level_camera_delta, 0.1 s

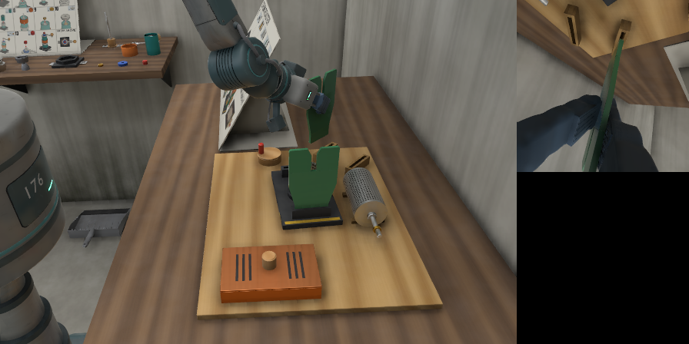R 110 364 801, 60 55 58, -69 -1 72, 4. Base. Camera 1362, -2 55 84, 100 4 0

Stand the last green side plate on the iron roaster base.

R490498483502517504496
